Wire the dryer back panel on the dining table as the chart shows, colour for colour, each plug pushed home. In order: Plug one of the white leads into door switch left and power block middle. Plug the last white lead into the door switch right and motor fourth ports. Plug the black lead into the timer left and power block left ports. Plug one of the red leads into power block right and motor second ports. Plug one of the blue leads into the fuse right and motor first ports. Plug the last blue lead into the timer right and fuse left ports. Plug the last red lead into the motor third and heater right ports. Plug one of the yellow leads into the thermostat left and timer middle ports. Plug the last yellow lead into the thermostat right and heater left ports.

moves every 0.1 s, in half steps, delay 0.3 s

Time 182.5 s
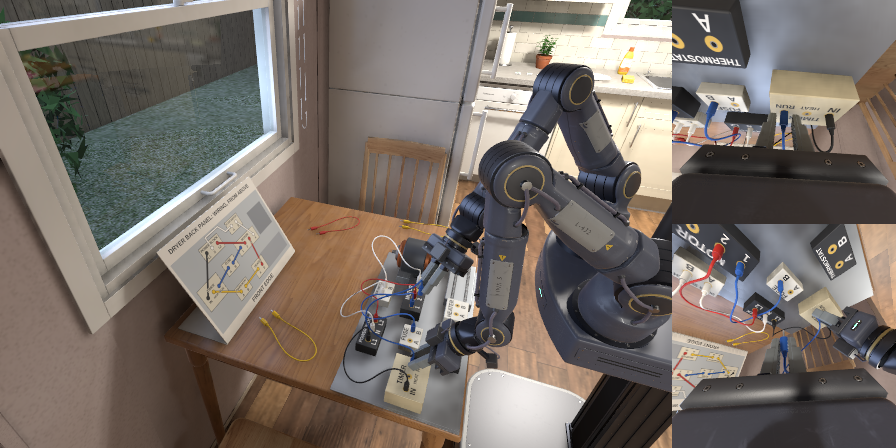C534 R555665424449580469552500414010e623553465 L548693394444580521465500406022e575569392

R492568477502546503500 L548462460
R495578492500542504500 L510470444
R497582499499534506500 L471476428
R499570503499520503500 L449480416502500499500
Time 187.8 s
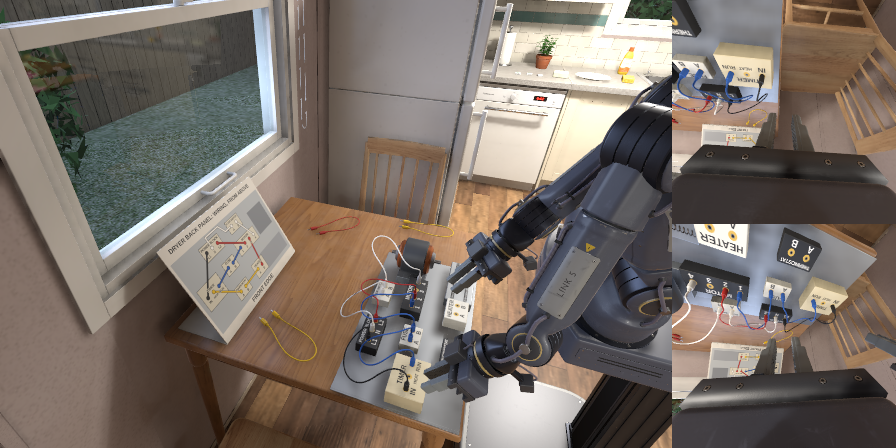C534 R569649416439579496506500400021e661547431 L546667363443580521466500406022e601546364

Re499500498
hold
hold
hold
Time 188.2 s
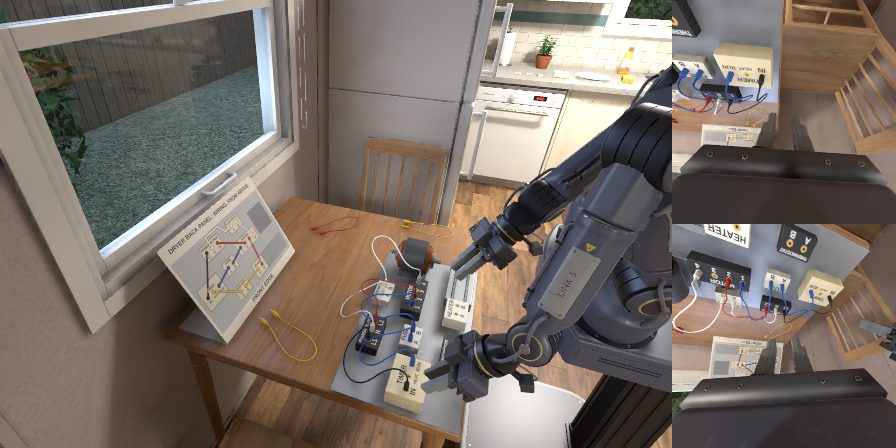C534 R569644417439580497506501400021e662545433 L546667363443580521466500406022e601546364

hold
hold
Re494498506
Re492496510
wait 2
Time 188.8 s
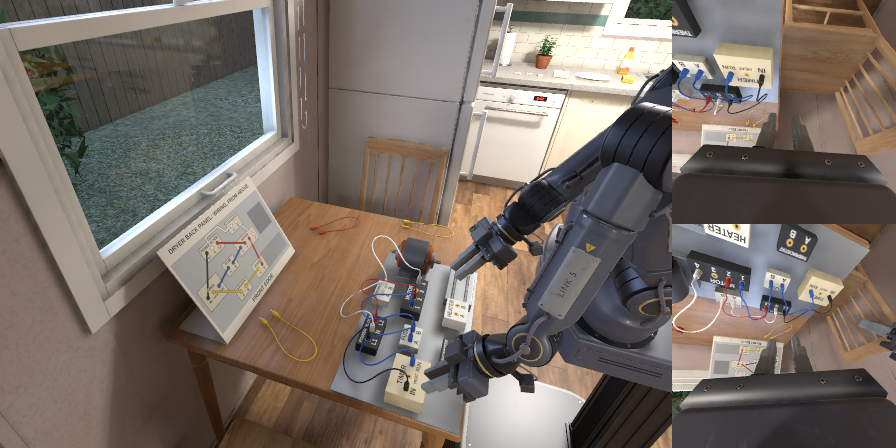C534 R569644417439579497506501400021e662545433 L546667363443580521466500406022e600545364

hold
B503500500
B514500500
B529500500
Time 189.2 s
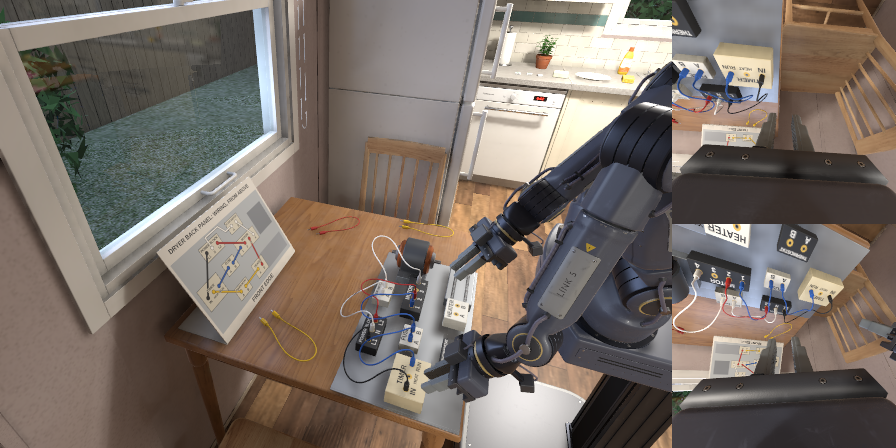C534 R569644417439579497506501400021e661545434 L546667363443580521466500406022e600545364

R495502503500500500500 B540500500
B543500499
B536500499
B521500500
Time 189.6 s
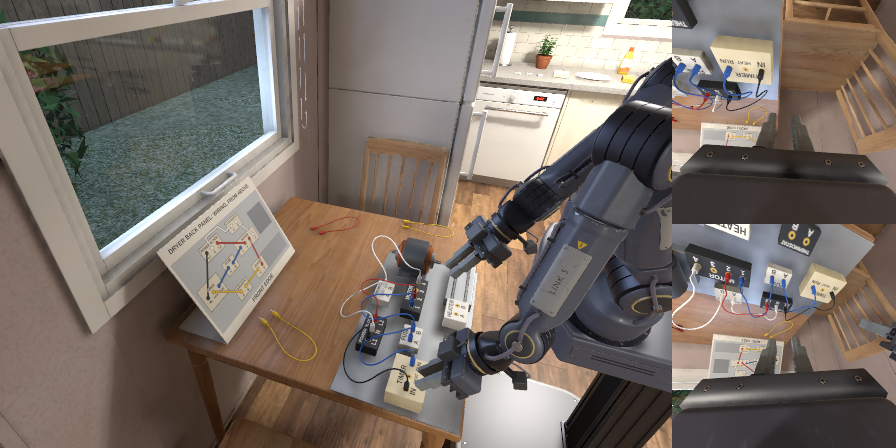C534 R562644419439579497506501400021e650545438 L539666366443580521466500406022e590545368

hold
hold
hold
hold
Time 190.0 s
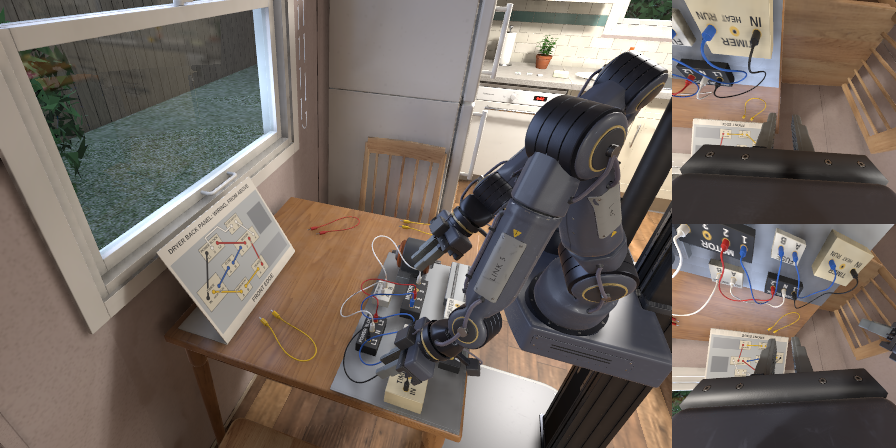C534 R548645424439580497506501400021e641545441 L525667371444580521465500406022e580545371

hold
hold
hold
R496498519498502501519 L503498501
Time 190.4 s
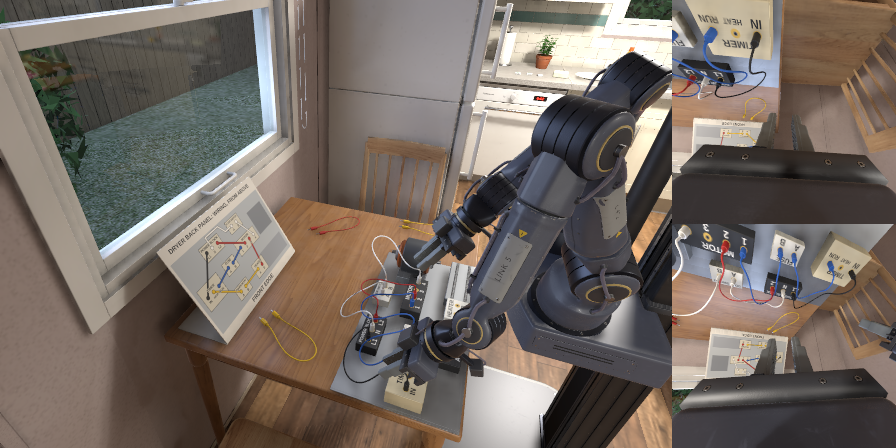C534 R550644424439579497506501400021e641545441 L527667370443580521466500406022e580545371

R485500543493506500500
R477500564484518501500
R472498579474528500500
R468496584467534500500
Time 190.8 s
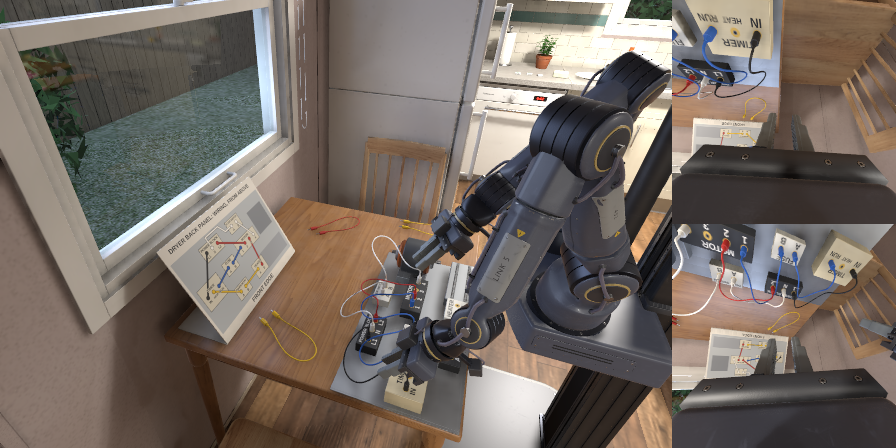C534 R549644425439579497506500400021e640545442 L526667370443580521466500406022e580545371

R468498587462540500500
R469500581461540501500
R470500583461540501500
R469502586460540500500
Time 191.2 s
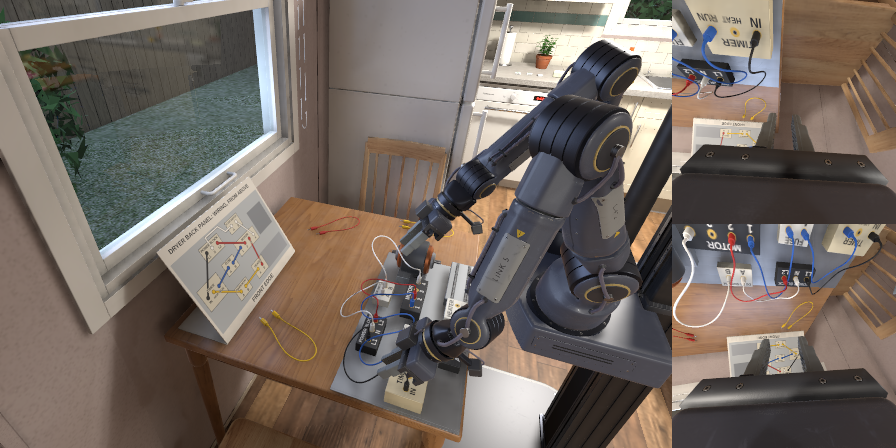C534 R542644442438579494486482403040e632541454 L526667370443580521466500406022e580546371

R469506581461538499500
R467510583460538497500
R470514583460538497500
R470518583458540498500
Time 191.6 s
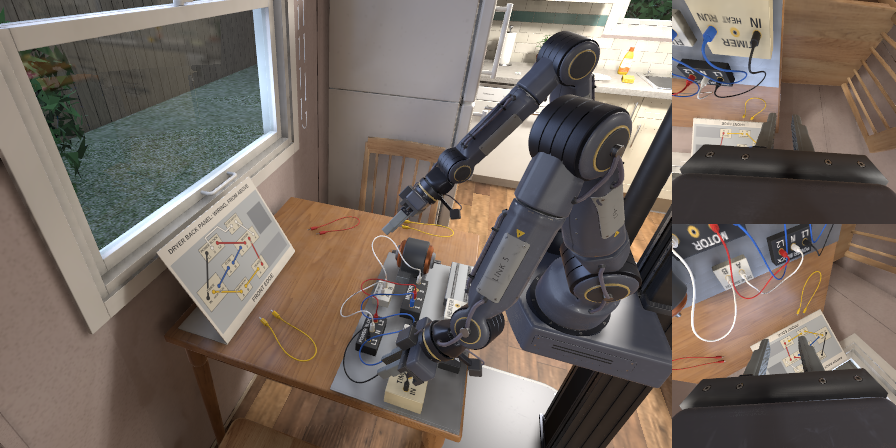C534 R534645460436576490458455421040e622540473 L526667370443580521466500406022e580546371

R471524578459538495500
R471530578459538495500
R472534579459538495500
R471534578459536495500
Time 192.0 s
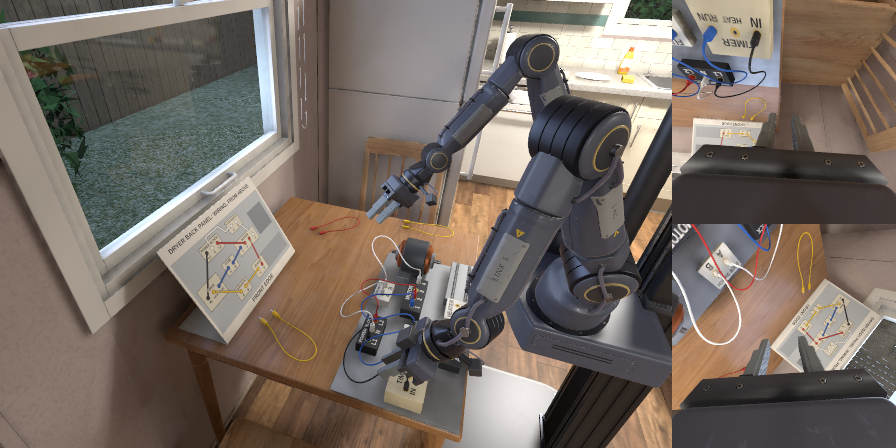C534 R527648478434574486438437454040e615545497 L526667370443580521466500406022e580546371

R471536578458536494500
R473538577458536494500
R472540575458536494500
R472538572458536494500
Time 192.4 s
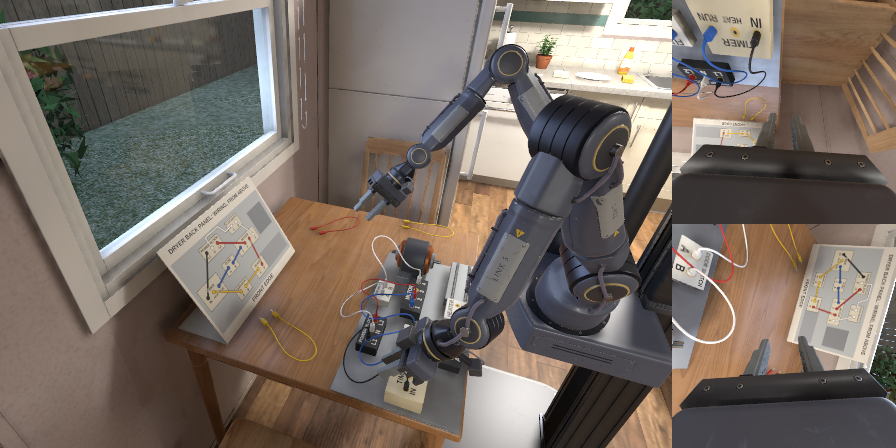C534 R520655495433572482427432495040e610556519 L526667370443580521466500406022e580546371

R472538575458536494500
R472538572460534492500
R472538572459534491500
R471540570459534491500
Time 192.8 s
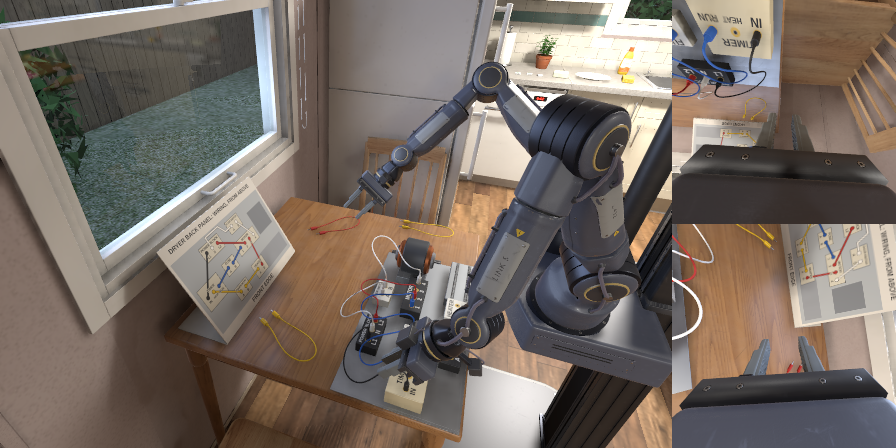C534 R513665512432570478428441537040e610571537 L526667371443580521466500406022e580546371

R471542570458536489500
R470544569458534489500
R469548563459532491500e474578504
R467560552466528491500e468592499
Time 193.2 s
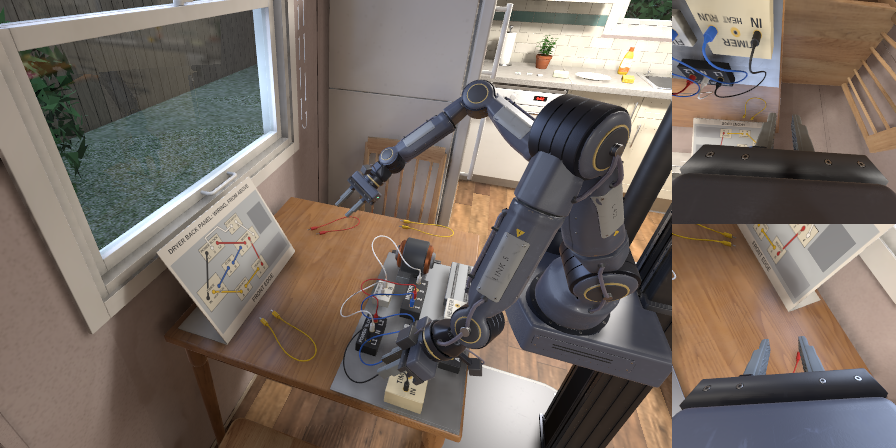C534 R506674528431567474439464570040e608585544 L526667371443580521466500406022e580545371

R464566537476520492500e464594485
R470558517486512497500e469576477
R479544501e479558482
R492522498e488532489
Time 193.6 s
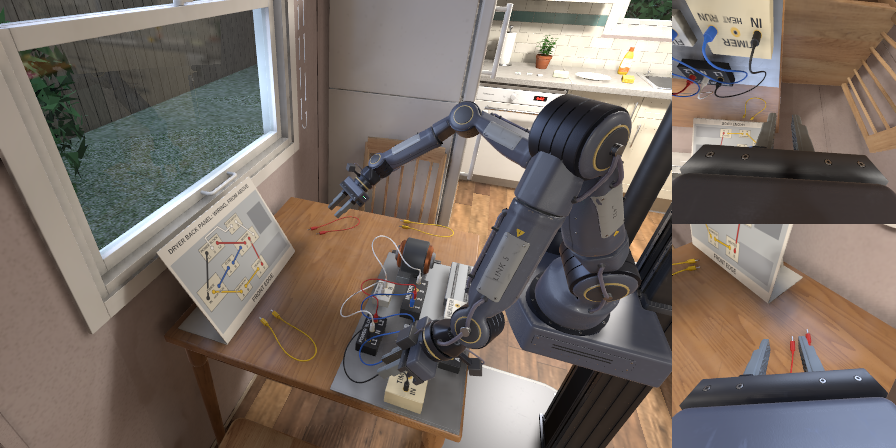C534 R497687543430565470458496591040e600607544 L526667371443580521466500406022e580545371

hold
R500498500
hold
R502498499
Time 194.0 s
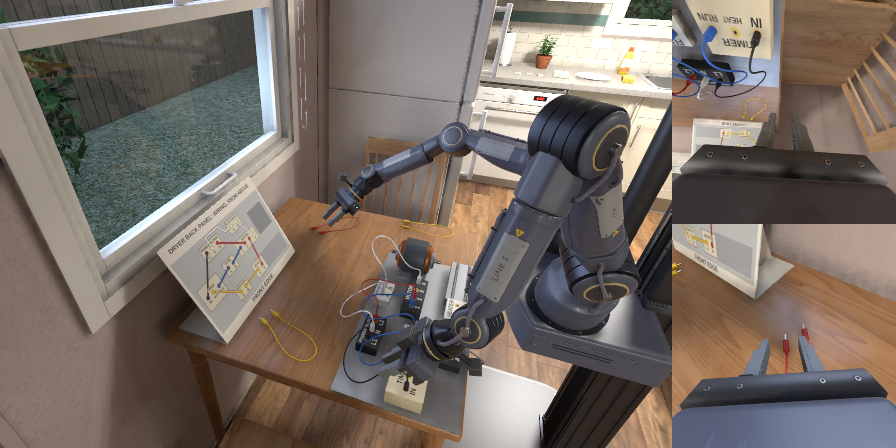C534 R493696544429564470461501592040e597615541 L526667371443580521466500406022e580545371

R502498499500500500488
R499506498
R496516498
R491528496
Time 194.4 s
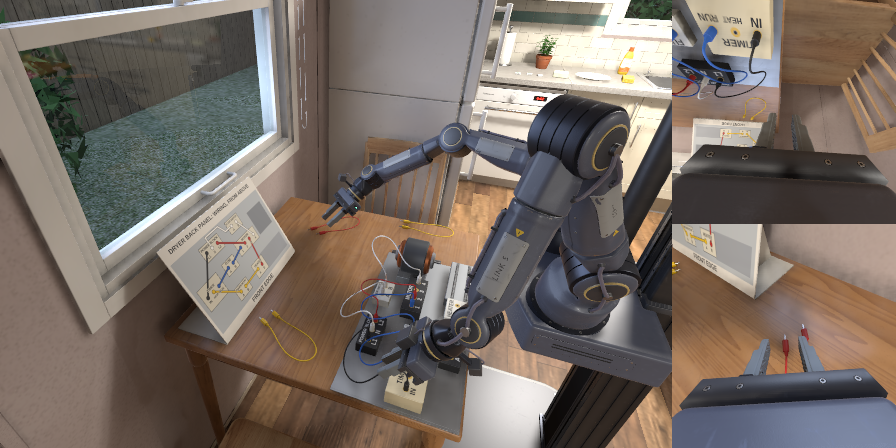C534 R493696544429564470461500592040e597615541 L526667371443580521466500406022e580545371

R488534496
R490532495502500499500
R493526497
R498518497
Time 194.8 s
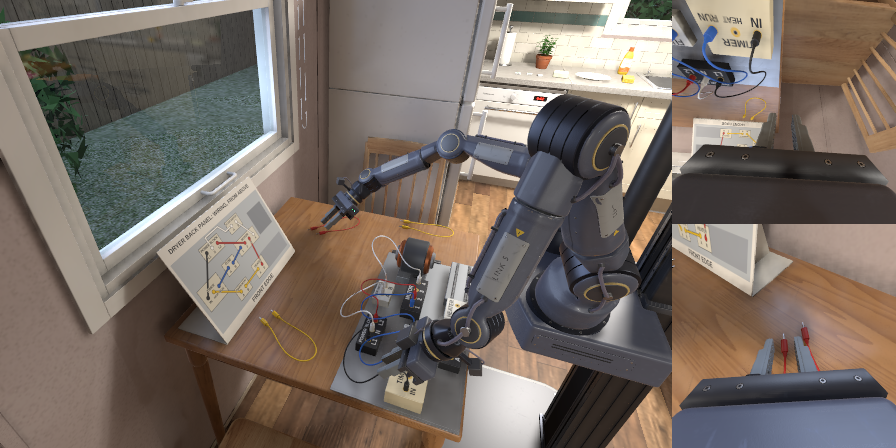C534 R491700543429564470461500592028e596619539 L526667371443580521466500406022e580545371

R501512497
hold
hold
R502498499501500502471
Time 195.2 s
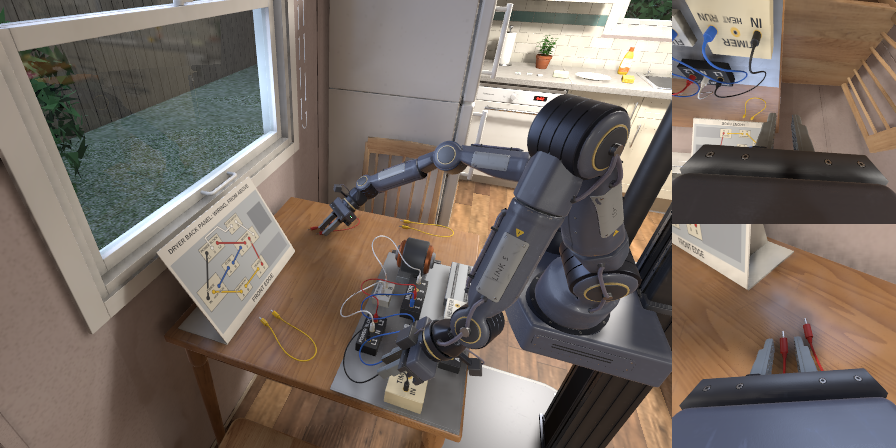C534 R489706543430565471461500592028e593627535 L526667371443580521466500406022e580545371

hold
hold
hold
hold
hold
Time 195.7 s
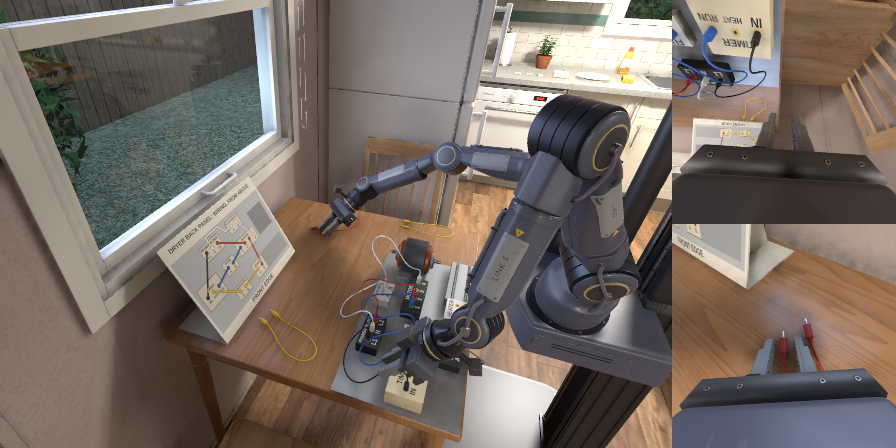C534 R489706542429564471461499592028e593628535 L526667371443580521466500406022e580545371

hold
hold
R503488501
R503472501
R504448500500498500500
